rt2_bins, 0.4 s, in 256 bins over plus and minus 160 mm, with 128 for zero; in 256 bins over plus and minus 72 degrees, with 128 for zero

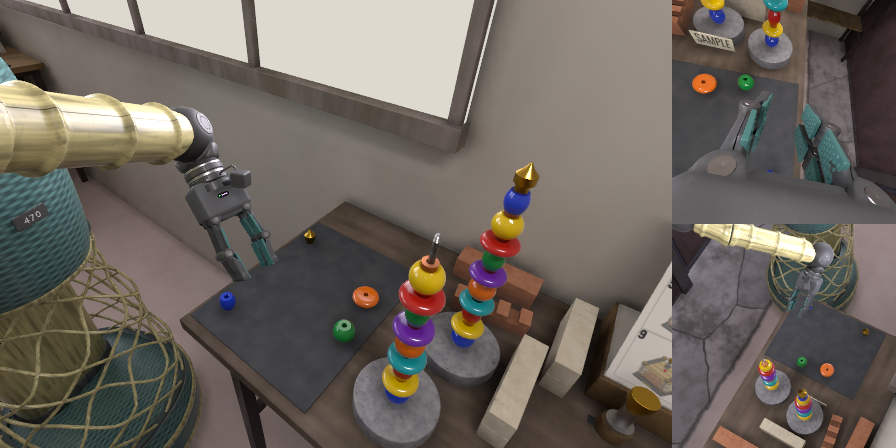R 631 44 178, 59 -30 -75, -44 -90 0, 42. Camera 895 -329 605, -24 75 -61, 94 33 3

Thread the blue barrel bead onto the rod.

0 75 142 75 128 128 128 159
